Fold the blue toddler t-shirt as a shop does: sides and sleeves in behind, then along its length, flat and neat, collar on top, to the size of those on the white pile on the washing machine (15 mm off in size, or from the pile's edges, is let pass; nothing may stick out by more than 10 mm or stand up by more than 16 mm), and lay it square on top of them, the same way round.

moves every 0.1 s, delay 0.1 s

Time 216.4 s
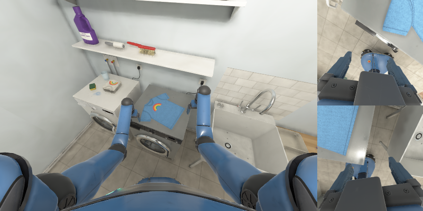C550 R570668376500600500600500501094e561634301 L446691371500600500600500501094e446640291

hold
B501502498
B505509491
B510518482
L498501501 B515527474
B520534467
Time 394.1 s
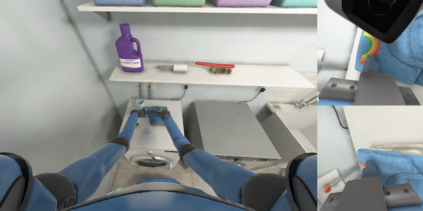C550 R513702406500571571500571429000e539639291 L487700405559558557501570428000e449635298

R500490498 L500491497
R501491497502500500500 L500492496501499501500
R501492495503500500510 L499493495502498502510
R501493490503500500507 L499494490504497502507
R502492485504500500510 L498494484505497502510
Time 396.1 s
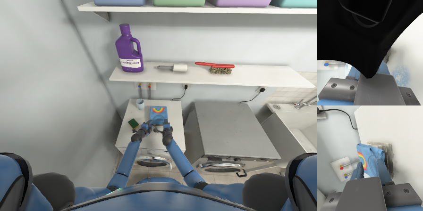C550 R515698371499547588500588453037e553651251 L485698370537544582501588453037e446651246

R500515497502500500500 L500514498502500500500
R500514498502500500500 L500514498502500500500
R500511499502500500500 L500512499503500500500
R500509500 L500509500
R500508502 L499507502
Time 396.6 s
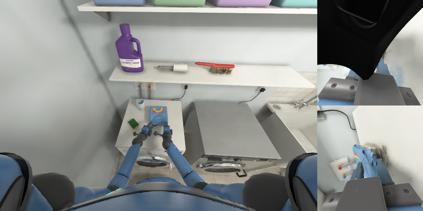C550 R515705370499544590500590456037e552651252 L485705369537541584501590456037e447651247

R500506503 L500506503
R500505503 L500506502
R500504503 L500504502
R500503502 L500503503
R500501501
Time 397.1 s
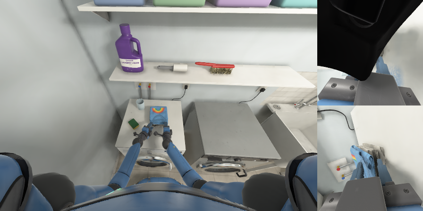C550 R515707372499544590500590456037e551651254 L485707371537541584501590456037e447651250

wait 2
R500500500
hold
R500499503501500500500 L500499503
R500499506 L499499507
R500499508 L499500509
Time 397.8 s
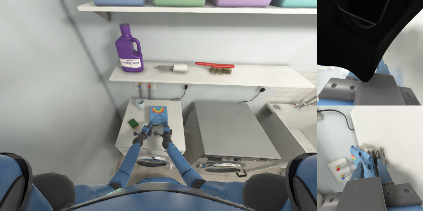C550 R515707373499543590500590457037e550651256 L485707372537541584501590456037e448651251

R500500509 L500500510
R500499509 L501498511
R500497508500500500491 L500497510500501500491
R500496505 L500496505
R500496501500500500481 L500495501500500500482
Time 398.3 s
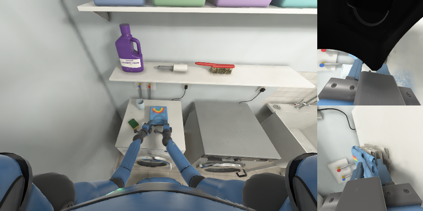C550 R515706377499543590500590457037e549651259 L484706377537541583500590456037e448651256

R500496499 L500496499
R500497498
L500499499
hold
hold
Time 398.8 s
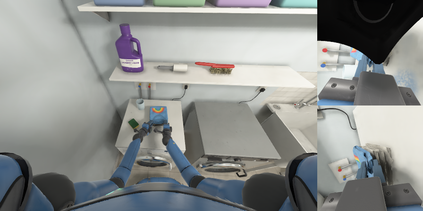C550 R515705377499543590500590457018e549651258 L484705377537541583500590456019e448651255

R500500500500500500491 L500500500500500500491
hold
hold
L500499500
hold
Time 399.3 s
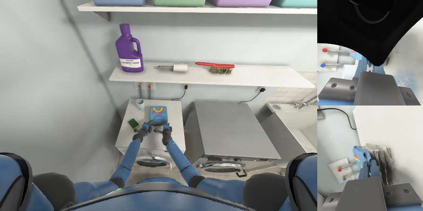C550 R515705377499543590500590457009e549651258 L484705377537541583500590456010e448651255

hold
R499499500500500500495 L500500500500500500495
R499500499 L500500499500500500495
R500501499 L500501499
hold
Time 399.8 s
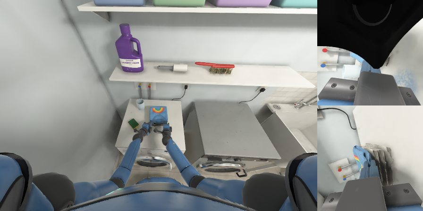C550 R515705377499543590500590457005e549651258 L484705377537541583500590456005e448651255

hold
L500500500500500500490
hold
hold
hold
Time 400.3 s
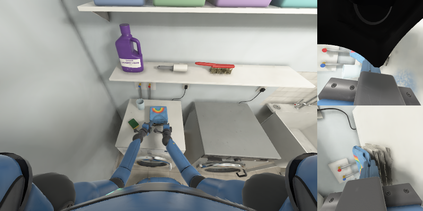C550 R515705377499543590500590457005e549651258 L484705377537541583501590456004e448651255

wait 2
R500499501 L500499501
R500499502
R500500502 L500500502
R500500503 L500500503
R501500504 L501500504
R501500504 L501500505
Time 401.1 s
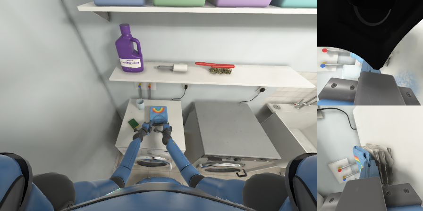C550 R515705379499543590500590457005e549650259 L485705378537541583501590456004e449651257

R501500505 L500499505
R500499505 L500500505
R500499505 L500500504
R501500504 L500500504
R501500504 L500500504
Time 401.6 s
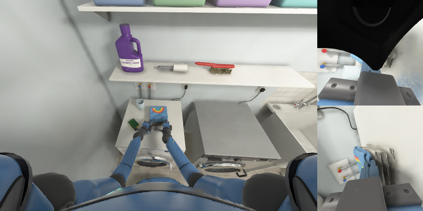C550 R515705381499543590500590457005e548650261 L485705381537541583501590456004e449651259

R501500503 L501499504
R500500503 L501500503
R500499502 L500500502
R500499501
hold
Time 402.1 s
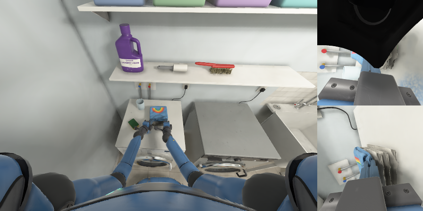C550 R515705383499543590500590457005e548650263 L485705382537541583501590456004e449650261

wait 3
R500500499 L500500499
R500500498 L500500498
R500499497 L500500497
R500499496 L500500495
R500500494 L500500494
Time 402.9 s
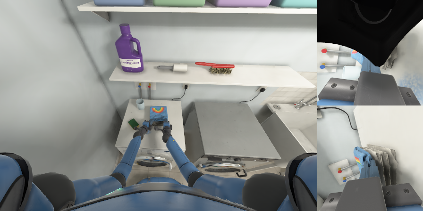C550 R515705381499543590500590457005e548650261 L485705381537541583501590456004e449651259

R500500493 L500500494
R500500493 L500499494
R500500494 L500499493
R500500493 L501500493
R500500493 L501500493
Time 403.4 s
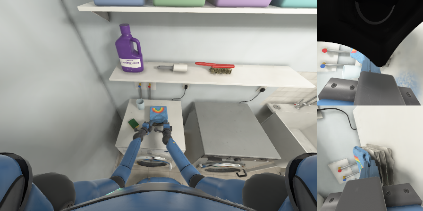C550 R515705378500544590500590456005e549651258 L485705377537541583501590456004e448651256

R500500493 L500500492
R500500493 L500501492
R500501493 L500502493
R500502493 L500502494
R500502494 L500501495
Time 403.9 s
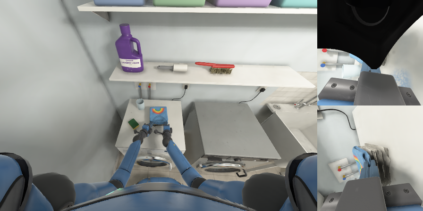C550 R515706374499544590500590456005e551651255 L485706373537541583500590456004e448651252

R500502496 L500501496
R500501497 L500502496
R500501497 L500502497
L500501498
hold
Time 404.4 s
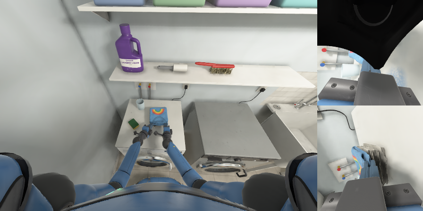C550 R515707372499543590500590457005e551651254 L485706372537541583501590456004e448651251

hold
hold
R500499500500500500523 L500500500500500501524
R500499501500500500539 L500500500500500501540
R500501500 L500500500
R500502500500500500540 L500501500500500500540
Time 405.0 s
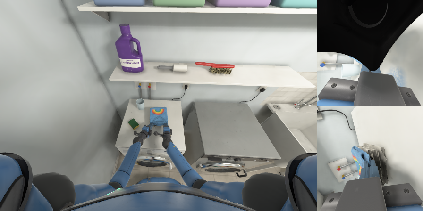C550 R515706372499544590500590456018e551651254 L485707372537541583500590456008e448651251

R500503501500500500534 L500503501500500500540
R500504502500500500526 L500505502500501499537
R499504503 L500504503500502499500
R499504506 L501503505
R499503508 L501503507500501499500
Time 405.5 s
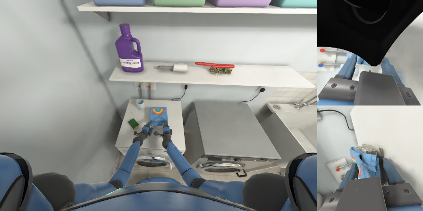C550 R515709374499544590500590456066e550651257 L485709373539541583500590456066e448651254

R499502509 L501503508500502499500
R499501510 L501501509
R499500509 L500499509500501499500
R500500507 L500500506
R500499504 L500500504
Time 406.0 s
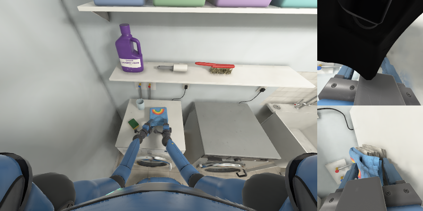C550 R515709379499544590500590456066e548650261 L485709377541540582500590456066e449651259

R500500502
hold
L500500500
hold
hold
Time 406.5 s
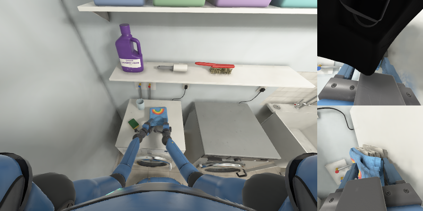C550 R515709380499544590500590456066e547650262 L485709378541540582500590456066e449650260

hold
R499501499500500500485 L500501499500501500484
R499503498500500500480 L500503498500501500479
R499505498 L500504498
R500504498500500500475 L500504499500500500482
R500501498 L500501499
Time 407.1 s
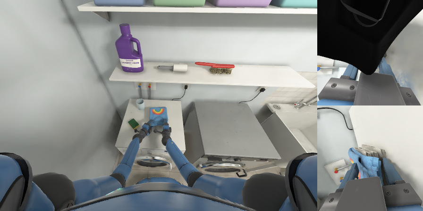C550 R514711379500544590500590456051e547650262 L485711378542540581500590456041e449650260

R500498499500500500490 L500499499500500500492
R500497499 L501498498
R500498498500500500494 L501499497499500500496
R500498498 L500499498
R500498499500500500495 L500499498500500500494
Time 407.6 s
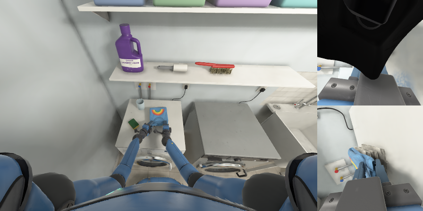C550 R514710378499544590500590456028e548650261 L486710377542540582500590456029e449651259

R500497499 L500498498
R500497499500500500495 L500499498500500500495
R500497499 L500498499
R500497499500500500495 L500499498499500500494
R500497499 L500498499
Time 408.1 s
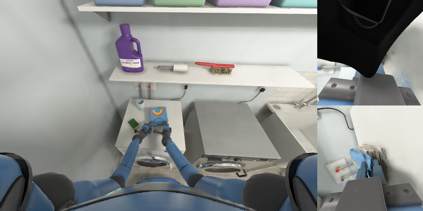C550 R514709377499544590500590456014e548650260 L485708376542539582500590456014e448651257

R500498499500500500495 L500498498500500500495
R500497499 L500498498
R501497498500500500495 L500499497
R500498498 L500498498
R500498498 L500498498
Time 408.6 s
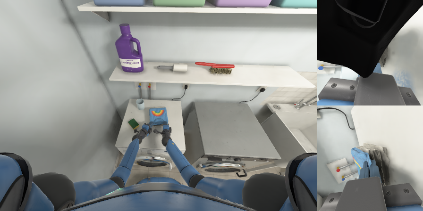C550 R514707377499543590500590457007e549651259 L485707376542539582500590457009e448651256

L500498499
R500498499 L500498500
hold
hold
L500500500500500500495
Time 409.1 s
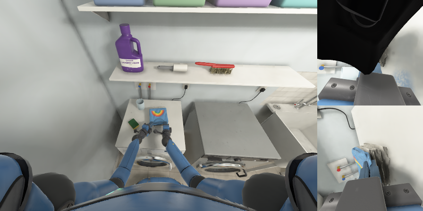C550 R514707376499544590500590456007e549651258 L485707375542539582500590456008e448651255

hold
hold
hold
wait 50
R500497501 L500497500
R500494501499500500500 L500493500499500501500
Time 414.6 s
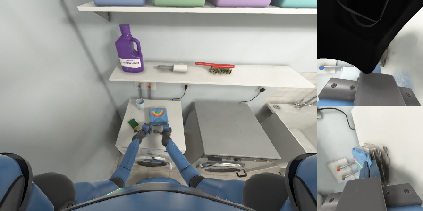C550 R514706376499544590500590456007e549651258 L485706375542539582500590456006e448651255

R500491501 L500491501
R500489501 L500489502
R500488502499500500500 L500488502499500499500
R500487503 L500487502
R500485504499500500500 L500485504499500500500
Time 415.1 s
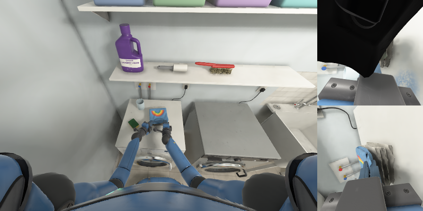C550 R514700378499545589500589455007e550651257 L485700376542541581500589455006e448651254

R500484504499500500500 L500483505
R500482506498500500500 L500482506498501500500
R500481507498501500500 L500482507
R500480509498501500500 L500480510498500500500
R501480510 L500479511498501500500
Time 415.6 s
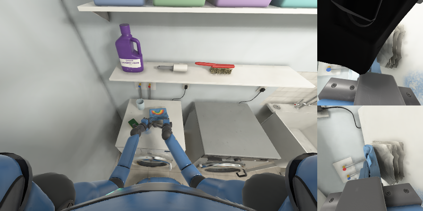C550 R514689382500549587500587451007e549651259 L485689381542544579499587451006e448651256

R501480511499501500500 L500479513
R500480513499501500500 L500480514499501500500
R500479514499501500500 L500479515499501500500
R500479514499502500500 L500479515499501500500
R500478516499502500500 L501478517499501500500
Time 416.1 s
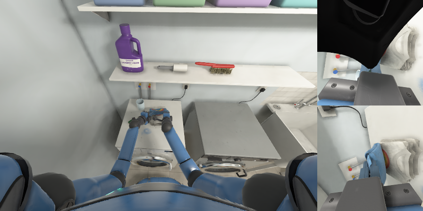C550 R514678389502550586498586450007e547649265 L485678389544546577498586449006e449650263

R501478516 L501477517499501500500
R501478517499501500500 L500478518
R501479517 L500479518499501500500
R500481517499501500500 L500481518
R500482518 L500481519499501500500
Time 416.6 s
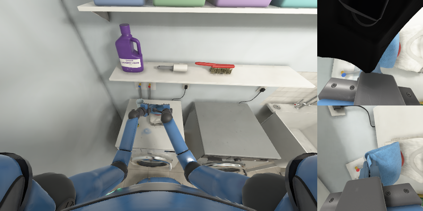C550 R514668398503552586497586448007e543647274 L485667398545547576498585448006e450647274

R500483519499500500500 L500483519
R500485518 L500486518
R500490518499500500500 L501490518
R500494518 L501494518
R500496517 L500496517
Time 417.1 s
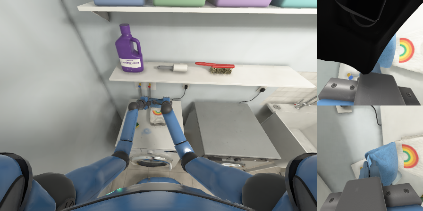C550 R514661408503553585497585447007e540642285 L486661408546548575497585447006e451643285

R500498516 L499498517
R500499515 L500498516499500500500
R500499514 L500498514
R500498513 L500499512
R500499512 L500500511
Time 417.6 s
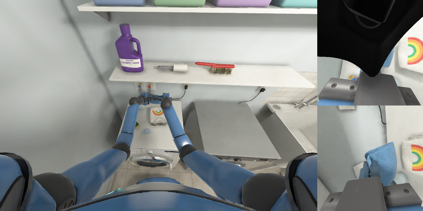C550 R514661417503553585497585447007e539638292 L486660418546548574497585447006e451638294

R500499510 L500499510
R501499507 L499499508
R501499504
hold
R500499499
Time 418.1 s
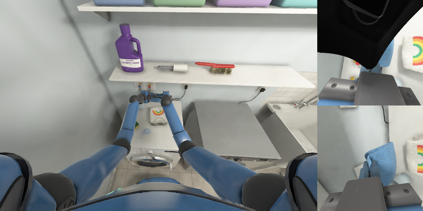C550 R514661420503553585497585447007e538636295 L485660420546548574497585447006e451636297

hold
hold
hold
hold
hold
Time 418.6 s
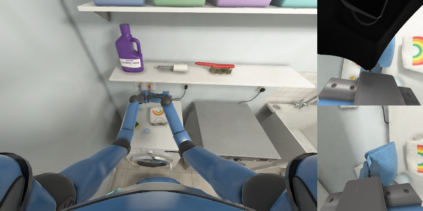C550 R514661420503553585497585447007e538636295 L485660420546548575497585447006e451636297

hold
hold
hold
hold
hold
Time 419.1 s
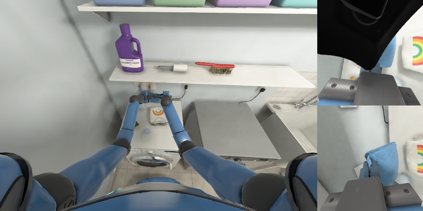C550 R514661420503553585497585447007e538637295 L485660420546548575497585447006e451636297

hold
hold
hold
hold
hold
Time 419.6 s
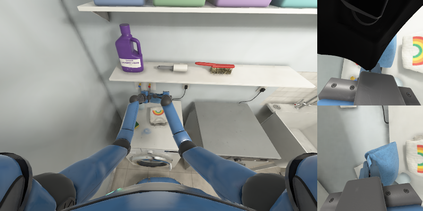C550 R514661420503553585497585447007e538637295 L485660420546548575497585447006e451636297

hold
R499503501500500499500 L500503501501499500500
R498506501 L499506502
R497508502499499500500 L498508501500499500500
R497509502499498500500 L497508501500498500500
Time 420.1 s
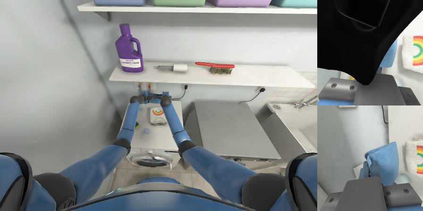C550 R513664421503554584498584446007e538636296 L485663421545548576498585447006e451636297

R497509502500498500500 L497510500
R498510501 L497510499500499500500
R498509501501499500500 L497510499501498500500
R498510500 L498510499
R499510498500499500500 L500510498
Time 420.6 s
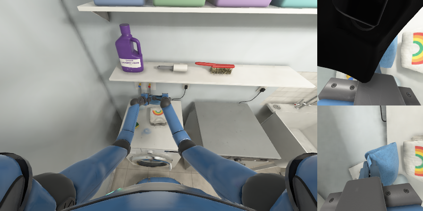C550 R512669422501553585500585447007e538636296 L484668421543547577500585448006e451637296

R500510496 L500509497
R500509492501500500500 L500509492
R500508488 L500509487501500500500
R500508485501500500500 L500508484
R500508484 L500508484502500500500
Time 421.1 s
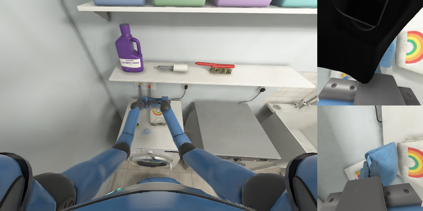C550 R512674417501552585500585448007e539639291 L484674416543547578500586449006e451640291

R500508484501500500500 L500508484
R500508484 L500508485
R500509485501500500500 L500508485
R500510485 L501509484501500500500
R501509485501500500500 L501509485
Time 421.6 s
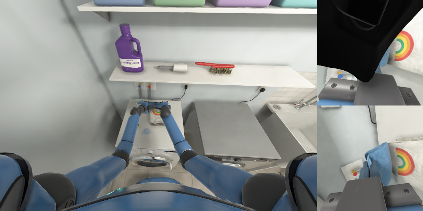C550 R512679407501550586500586450007e541643283 L484679407542545579500587450006e450644282

R501510484 L501510485501500500500
R500511485501500500500 L501511485501500500500
R500511486 L500511486501500500500
R501512487501500500500 L500512487501500500500
R501512488 L501512488
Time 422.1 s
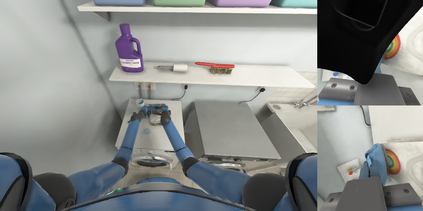C550 R513685400501549587500587451007e543646276 L484685400542544579500588452006e450647275

R500513488501500500500 L501513488501500500500
R500513488502500500500 L500513488
R501513488 L500513488501500500500
R500512490 L500512489
R500512490501500500500 L500512490501500500500
